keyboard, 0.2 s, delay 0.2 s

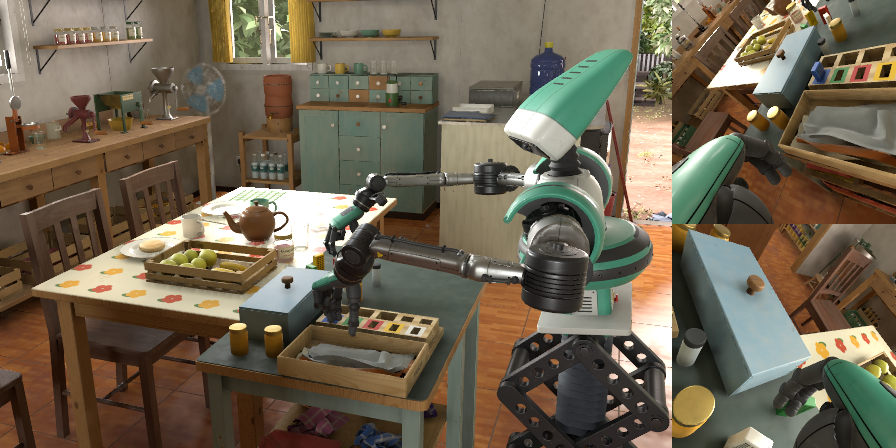R 8 672 1922, 0 100 0, -96 0 -27, 37, tips 15 21 124, 24 73 125, 7 73 125, -10 40 66, -21 39 60. L 1 591 1270, 1 100 1, 48 0 -88, 57, tips 15 -11 124, 24 -83 125, 6 -83 125, -10 -40 66, -22 -39 59. Base. Camera 1594, -1 29 96, 100 2 0

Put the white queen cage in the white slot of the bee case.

R> d1 f12 w2 e1
